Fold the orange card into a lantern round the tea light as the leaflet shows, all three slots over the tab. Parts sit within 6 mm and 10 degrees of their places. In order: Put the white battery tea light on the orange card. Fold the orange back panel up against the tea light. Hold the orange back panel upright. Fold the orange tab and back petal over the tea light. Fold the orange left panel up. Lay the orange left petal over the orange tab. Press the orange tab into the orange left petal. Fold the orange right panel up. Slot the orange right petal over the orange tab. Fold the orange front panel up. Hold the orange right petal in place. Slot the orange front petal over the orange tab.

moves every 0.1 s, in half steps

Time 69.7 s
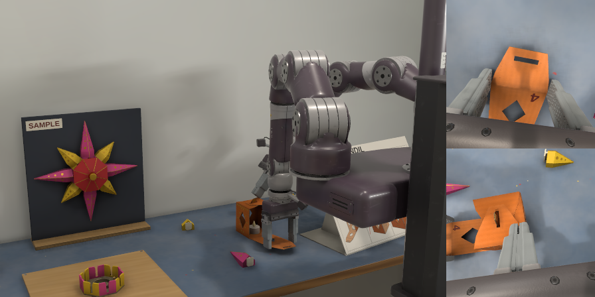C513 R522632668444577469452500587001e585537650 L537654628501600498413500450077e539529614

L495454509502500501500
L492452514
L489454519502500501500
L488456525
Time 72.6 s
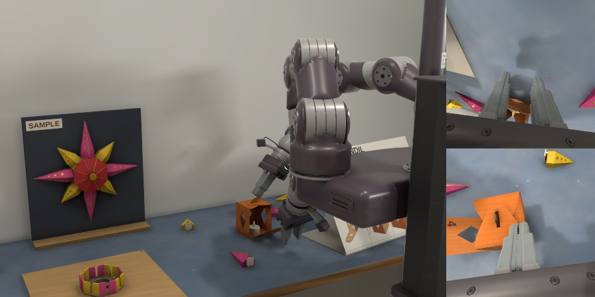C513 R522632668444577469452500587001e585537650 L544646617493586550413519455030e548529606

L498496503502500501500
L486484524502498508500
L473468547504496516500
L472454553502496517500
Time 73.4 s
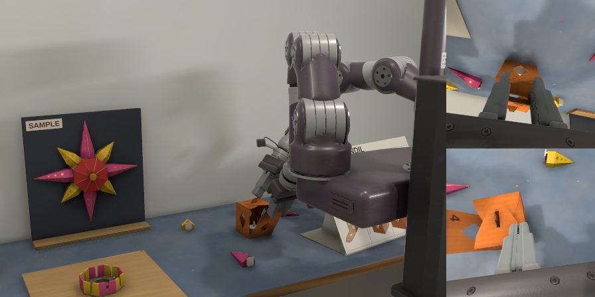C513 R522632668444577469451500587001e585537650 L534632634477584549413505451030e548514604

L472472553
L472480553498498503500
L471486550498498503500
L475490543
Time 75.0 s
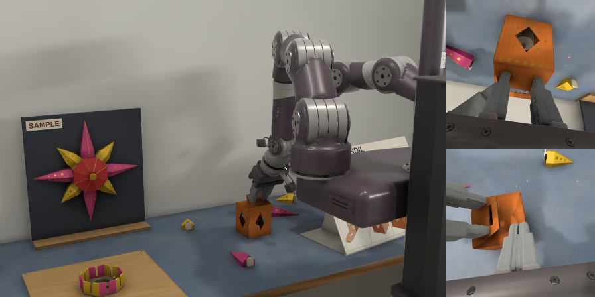C513 R522632668444577469452500588001e585537650 L521630656473584547413500450030e541515608

L493504512
L493506512
L493508512
L493506512
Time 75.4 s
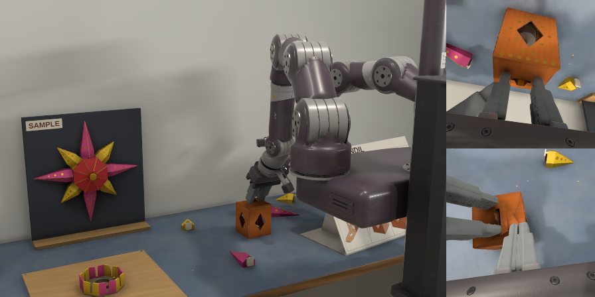C513 R522632668444577469452500587001e585537650 L520631659473584547413500450030e540517609

hold
hold
hold
L500494500
L501486498
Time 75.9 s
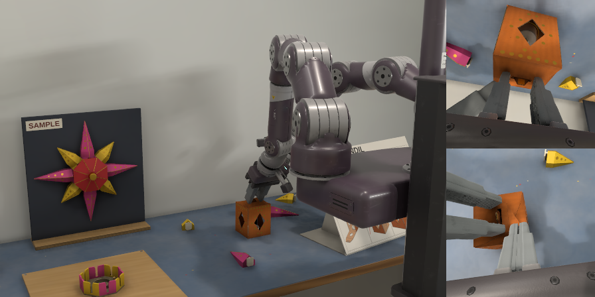C513 R522632668444577469452500587000e585537650 L519631660473584547413500450030e539517609

L503480495
L503478495
L502484497
hold
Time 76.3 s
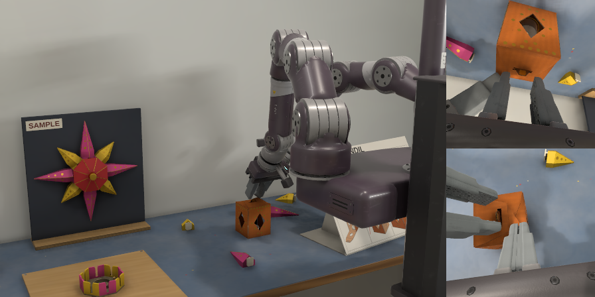C513 R522632668444577469452500587000e585537650 L519627659473584547413500450030e540514608

hold
R502492497 L507478488500500500513
R506478497501502498528 L512454475500500500526
R525458501503512495500 L515444470
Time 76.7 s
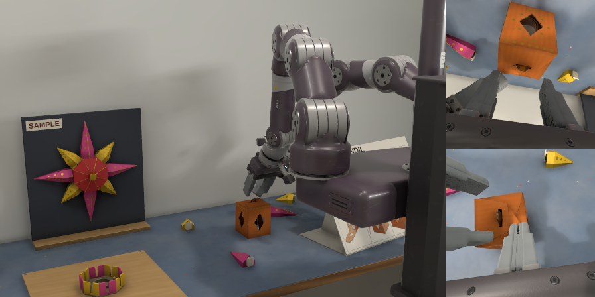C513 R523631668444577469452500588006e585534649 L521623657473584547413500450056e541509605

R542444503503520490540 L515446470500500500514
R547440506504524489531 L516450472
R544446507504524489500 L513458477
R533464503502516492500 L509472484
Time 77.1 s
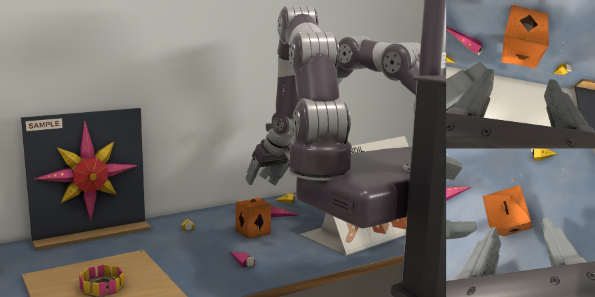C513 R532619670445582481468500595060e591518645 L524612652473584547413500450070e543499598

R518480501502508497500 L503484490
L500492496
hold
hold
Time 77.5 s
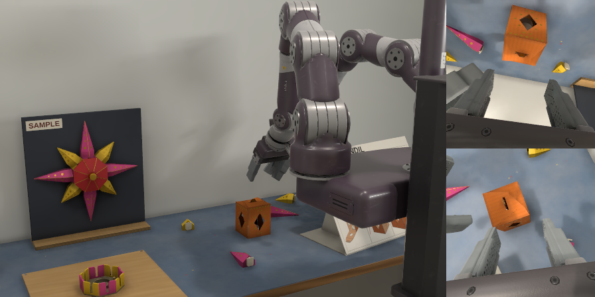C513 R534617670446583484471500596060e592515644 L524610651473584547413500450070e544497597

hold
hold
hold
hold
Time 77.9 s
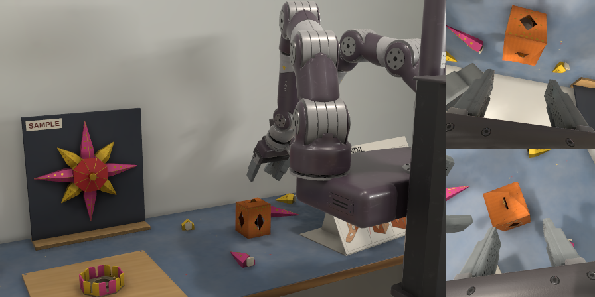C513 R534617670446583484471500596060e592515644 L524610650473584547413500450070e544497597

R501498498
hold
hold
hold
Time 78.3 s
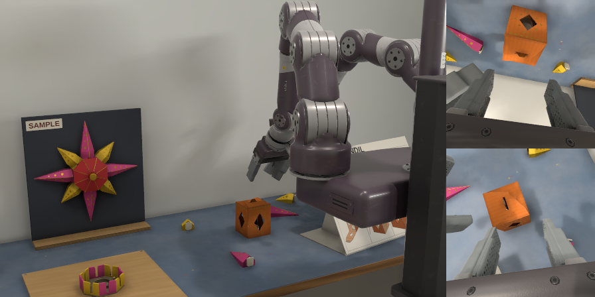C513 R534617670446583484471500596060e592515644 L524610651473584547413500450070e544497597

done
